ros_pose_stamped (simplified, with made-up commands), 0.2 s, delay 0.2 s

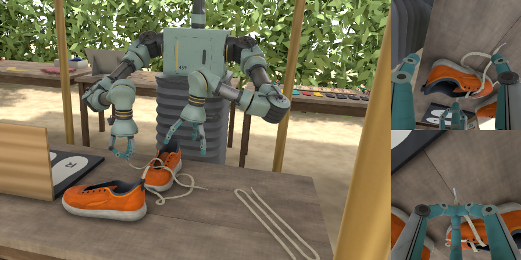R 492 -149 62, 0 0 -100, -49 87 0, 0, tips 0 -6 134, 6 5 134, -6 4 134. L 398 62 110, 6 -14 -99, 56 83 -8, 142, tips 0 81 147, 71 -41 146, -71 -41 147. Base. Camera 1478 313 535, -93 -19 -32, -22 97 5
right_pose: {position: {x: 0.4916, y: -0.1485, z: 0.0623}, orientation: {x: -0.253, y: 0.968, z: 0.000, w: 0.002}}
right_gripper: {position: 0.0000}
right_thumb: {thumb_x: 0.0000, thumb_y: -0.0058, thumb_z: 0.1335}
right_index: {index_x: 0.0061, index_y: 0.0047, index_z: 0.1342}
right_middle: {middle_x: -0.0062, middle_y: 0.0040, middle_z: 0.1345}
left_pose: {position: {x: 0.3977, y: 0.0617, z: 0.1103}, orientation: {x: 0.289, y: 0.954, z: -0.058, w: 0.051}}
left_gripper: {position: 0.1421}
left_thumb: {thumb_x: 0.0000, thumb_y: 0.0814, thumb_z: 0.1472}
left_index: {index_x: 0.0715, index_y: -0.0411, index_z: 0.1463}
left_middle: {middle_x: -0.0707, middle_y: -0.0409, middle_z: 0.1465}
base: {forward: 0.0000, left: 0.0000, turn_left: 0.000}

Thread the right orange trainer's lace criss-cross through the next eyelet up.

right_pose: {position: {x: 0.5473, y: -0.1543, z: 0.1520}, orientation: {x: -0.154, y: 0.988, z: 0.000, w: 0.000}}
right_thumb: {thumb_x: 0.0000, thumb_y: 0.0001, thumb_z: 0.1296}
right_index: {index_x: -0.0015, index_y: -0.0009, index_z: 0.1283}
right_middle: {middle_x: 0.0015, middle_y: -0.0005, middle_z: 0.1285}
left_pose: {position: {x: 0.3978, y: 0.0623, z: 0.1100}, orientation: {x: 0.289, y: 0.954, z: -0.059, w: 0.051}}
left_thumb: {thumb_x: 0.0000, thumb_y: 0.0815, thumb_z: 0.1471}
left_index: {index_x: 0.0716, index_y: -0.0413, index_z: 0.1462}
left_middle: {middle_x: -0.0709, middle_y: -0.0411, middle_z: 0.1464}
base: {forward: -0.0002, left: 0.0001, turn_left: 0.000}
